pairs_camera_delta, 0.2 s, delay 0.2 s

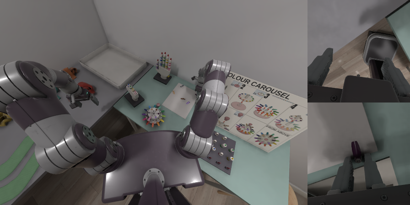R 389 -60 871, 18 65 74, 73 -59 34, 23. L -409 9 644, 0 50 87, 99 -12 7, 94. Base. Camera 744, 0 -50 -86

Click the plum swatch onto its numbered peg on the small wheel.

R: position x=+0 y=+0 z=+0 grip=-23 | L: position x=+0 y=+0 z=+0
